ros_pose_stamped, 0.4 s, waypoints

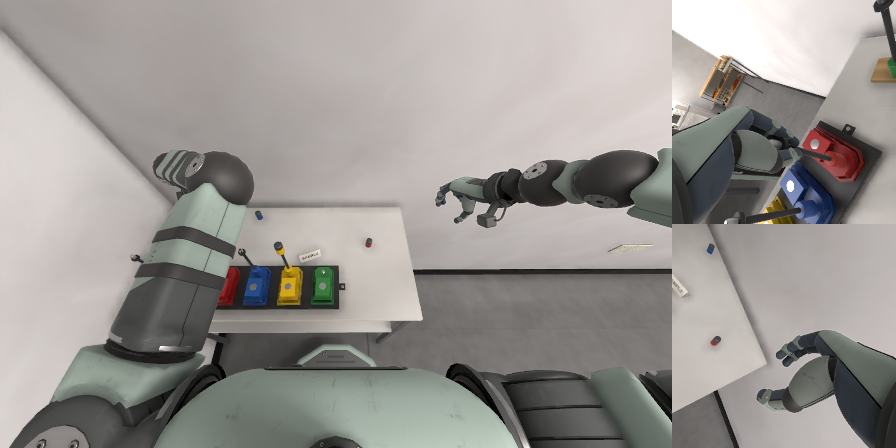R 450 -273 1130, 0 1 -100, 91 42 0, 43, tips 13 11 104, 20 67 106, 6 67 105, -8 34 55. L 408 360 983, 0 -1 -100, 96 -26 0, 0, tips 14 -33 104, 20 -46 106, 5 -40 104, -8 -35 50. Base. Head 0 56. Camera 127 -3 1556, 56 0 -83, 0 -100 0
right_pose: {position: {x: 0.4500, y: -0.2729, z: 1.1304}, orientation: {x: -0.540, y: -0.842, z: -0.003, w: 0.001}}
right_gripper: {position: 0.0434}
right_thumb: {thumb_x: 0.0129, thumb_y: 0.0110, thumb_z: 0.1043}
right_index: {index_x: 0.0200, index_y: 0.0672, index_z: 0.1056}
right_middle: {middle_x: 0.0056, middle_y: 0.0669, middle_z: 0.1051}
right_ring: {ring_x: -0.0081, ring_y: 0.0335, ring_z: 0.0555}
left_pose: {position: {x: 0.4082, y: 0.3605, z: 0.9834}, orientation: {x: 0.795, y: 0.606, z: -0.004, w: 0.004}}
left_gripper: {position: 0.0000}
left_thumb: {thumb_x: 0.0141, thumb_y: -0.0326, thumb_z: 0.1045}
left_index: {index_x: 0.0201, index_y: -0.0461, index_z: 0.1059}
left_middle: {middle_x: 0.0049, middle_y: -0.0403, middle_z: 0.1041}
left_ring: {ring_x: -0.0082, ring_y: -0.0350, ring_z: 0.0500}
base: {forward: 0.0000, left: 0.0000, turn_left: 0.000}
head: {pan: -0.002, tilt: 0.977}

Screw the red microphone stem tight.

right_pose: {position: {x: 0.4500, y: -0.2712, z: 1.1309}, orientation: {x: -0.540, y: -0.842, z: -0.003, w: 0.001}}
right_gripper: {position: 0.0437}
right_thumb: {thumb_x: 0.0131, thumb_y: 0.0109, thumb_z: 0.1042}
right_index: {index_x: 0.0196, index_y: 0.0664, index_z: 0.1056}
right_middle: {middle_x: 0.0055, middle_y: 0.0660, middle_z: 0.1051}
right_ring: {ring_x: -0.0081, ring_y: 0.0335, ring_z: 0.0556}
left_pose: {position: {x: 0.4081, y: 0.3610, z: 0.9834}, orientation: {x: 0.810, y: 0.587, z: -0.004, w: 0.004}}
left_gripper: {position: 0.0005}
left_thumb: {thumb_x: 0.0121, thumb_y: -0.0376, thumb_z: 0.1025}
left_index: {index_x: 0.0192, index_y: -0.0401, index_z: 0.1041}
left_middle: {middle_x: 0.0049, middle_y: -0.0421, middle_z: 0.1058}
base: {forward: 0.0000, left: 0.0000, turn_left: -0.001}
head: {pan: -0.007, tilt: 0.973}
